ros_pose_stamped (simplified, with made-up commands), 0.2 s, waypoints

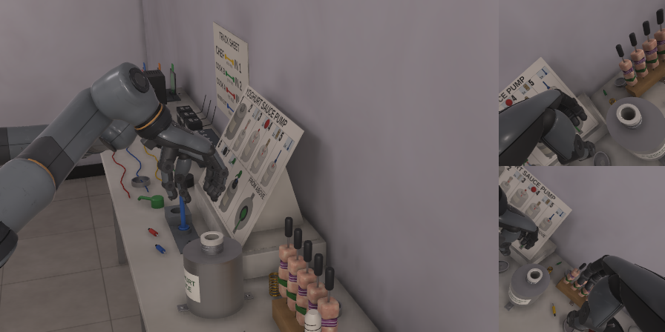R 556 -154 1134, -1 0 -100, 99 12 -1, 49, tips 17 14 124, 26 79 125, 6 79 125, -16 80 121. L 600 49 1031, 1 0 -100, -100 0 -1, 39, tips 17 -19 124, 26 -74 125, 6 -74 125, -15 -74 121. Camera 417 -1247 1600, 20 91 -36, 97 -23 -3
right_pose: {position: {x: 0.5557, y: -0.1538, z: 1.1340}, orientation: {x: -0.663, y: -0.749, z: 0.002, w: 0.002}}
right_gripper: {position: 0.0486}
right_thumb: {thumb_x: 0.0172, thumb_y: 0.0138, thumb_z: 0.1238}
right_index: {index_x: 0.0264, index_y: 0.0786, index_z: 0.1248}
right_middle: {middle_x: 0.0056, middle_y: 0.0792, middle_z: 0.1247}
right_ring: {ring_x: -0.0155, ring_y: 0.0797, ring_z: 0.1212}
left_pose: {position: {x: 0.5997, y: 0.0491, z: 1.0310}, orientation: {x: -0.707, y: 0.707, z: -0.005, w: 0.003}}
left_gripper: {position: 0.0391}
left_thumb: {thumb_x: 0.0168, thumb_y: -0.0188, thumb_z: 0.1240}
left_index: {index_x: 0.0260, index_y: -0.0742, index_z: 0.1251}
left_middle: {middle_x: 0.0056, middle_y: -0.0745, middle_z: 0.1250}
left_ring: {ring_x: -0.0150, ring_y: -0.0742, ring_z: 0.1213}

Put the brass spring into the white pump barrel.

right_pose: {position: {x: 0.5956, y: -0.1274, z: 1.1128}, orientation: {x: -0.633, y: -0.774, z: -0.002, w: 0.002}}
right_gripper: {position: 0.0390}
right_thumb: {thumb_x: 0.0171, thumb_y: 0.0158, thumb_z: 0.1238}
right_index: {index_x: 0.0264, index_y: 0.0776, index_z: 0.1248}
right_middle: {middle_x: 0.0056, middle_y: 0.0782, middle_z: 0.1247}
right_ring: {ring_x: -0.0158, ring_y: 0.0793, ring_z: 0.1212}
left_pose: {position: {x: 0.5963, y: 0.0993, z: 1.0318}, orientation: {x: -0.707, y: 0.707, z: -0.002, w: 0.004}}
left_thumb: {thumb_x: 0.0168, thumb_y: -0.0185, thumb_z: 0.1240}
left_index: {index_x: 0.0262, index_y: -0.0742, index_z: 0.1251}
left_middle: {middle_x: 0.0056, middle_y: -0.0746, middle_z: 0.1249}
left_ring: {ring_x: -0.0155, ring_y: -0.0743, ring_z: 0.1213}
